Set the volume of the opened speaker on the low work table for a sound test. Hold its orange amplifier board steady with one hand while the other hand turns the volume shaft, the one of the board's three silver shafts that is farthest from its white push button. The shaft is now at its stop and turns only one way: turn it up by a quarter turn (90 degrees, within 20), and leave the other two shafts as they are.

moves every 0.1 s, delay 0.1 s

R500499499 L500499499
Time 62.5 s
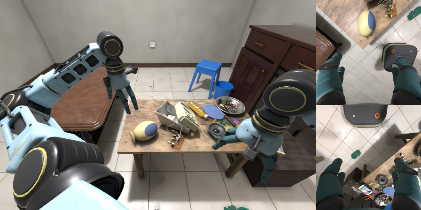C541 R558588296500600500429500571112t519434631i519566631m481566631r481434631e597545232 L463584355500600500571500430112t519566631i519434631m481434631r481566631e406562315

Lt500502499i500498499m500498499r500502499
Lt500510495i500490495m500490495r500510495
Lt500520489i500480489m500480489r500520489
Lt500524484i500476484m500476484r500525484
Lt500518487i500480486m500480486r500520486
hold
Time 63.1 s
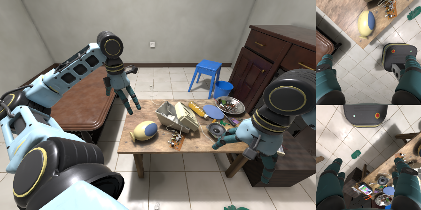C541 R558588296500600500429500571112t519434631i519566631m481566631r481434631e597545232 L463584355500600500571500430112t519588618i519414620m481414620r481587620e406562315

hold
Lt500501499
Li500501501
Li500501501
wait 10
L500499498
L500498497
hold
hold
hold
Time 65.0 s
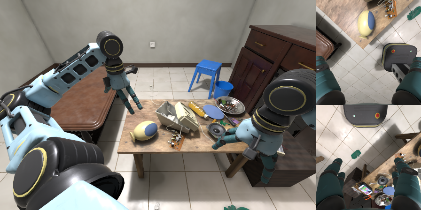C541 R558588296500600500429500570112t519434631i519566631m481566631r481434631e597545232 L463584354500600500571500430112t519594613i519406614m481405613r481594613e406562315

R500500499t500501500i500499500m500499500r500501500 L500500499
R500500499501501500500t500512500i500488500m500488500r500512500 L501500500500503500500
R499501500502503501500 L502501500500508500500
R498501503503507502500t500511499i500489499m500489499r500511499 L504502499500516499500
R497502506504510503500t500511499i500490499m500490499r500510499 L507503498500524498500e502505502
R496502510506515504500t500512500i500489500m500489500r500511500 L510504497500535497500e503506503
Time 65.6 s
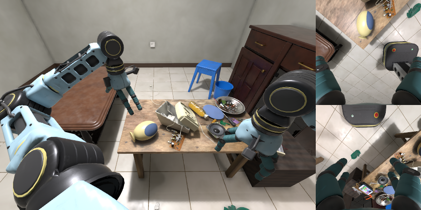C541 R557588297499600501431499573092t519446631i519554631m481554631r481446631e598545232 L463584354500600500566500425112t519594613i519406614m481405613r481594613e407562315

R495503512508519506500t500513500i500488500m500488500r500512500 L513504496500544497500e505505505
R494503515509523508500t500513500i500488500m500488500r500512500 L516505496501556496500e503501504
R493504518510526510500t500512500i500488500m500488500r500512500 L519506495501564496500
R492505522510529512500t500512500i500488500m500488500r500512500 L522508495502570495500
R490505525511530513500t500512500i500488500m500488500r500512500 L524508494502572494500
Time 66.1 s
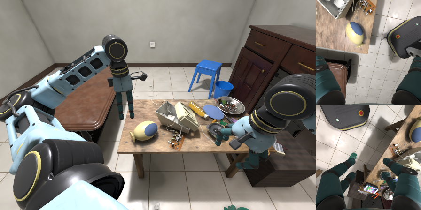C541 R555589303493599512453486587057t519466631i519538631m481538631r481462631e598547231 L469587353504600499507498400112t519594613i519406614m481405613r481594613e408563316

R489506527510530514500t500512500i500488500m500488500r500512500 L526509494503573493500
R488506528510529515500t500512500i500488500m500488500r500512500 L528509494504573493500
R488506529509529517500t500508500i500488500m500488500r500512500 L529510494505573492500
R488506529508528518500t500505500i500489500m500489500r500511500e497513505 L529510494506573492500
R488506529508528519500t500503500i500494500m500494500r500506500e497513505 L529510494507573492500
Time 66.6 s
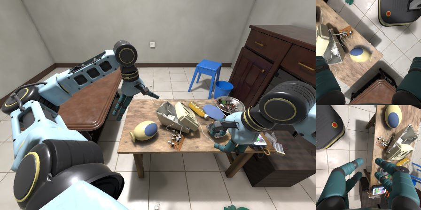C541 R550592314483594530497469595022t519483631i519521631m481521631r481479631e598552232 L480590351510599496419505442112t519594613i519406614m481405613r481594613e411561320

R488506529507528520500t500502499i500497499m500497499r500503499 L529510494507573491500
R487506529507527521500t500509497i500489495m500489495r500511495 L529510495508572491500
R488506529506526522500t500503499i500494498m500494498r500506498 L529510495509572490500
R487505529505525523500t500506498i500489496m500489496r500511496 L529510496510572490500
R487505529505525524500t500496502i500504503m500504503r500496503 L529510496511572489500
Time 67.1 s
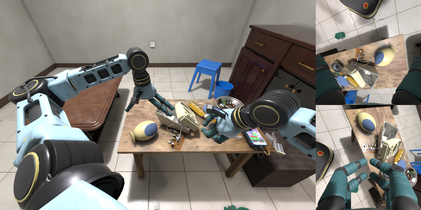C541 R545594328472583548545468583002t519491629i519509629m481509629r481491629e596560235 L493595349516598492415518549112t519594613i519406614m481405613r481594613e416556325

R487505530504524525500i500506503m500506503r500494503 L529509497512572489500
R486505529504523525500 L528509497513570489500
R487504527503521524500m500503501r500497501 L527508498513565489500
R487503525503518521500 L525508499512557490500
R489502522502515518500e488512508 L523506500510547491500
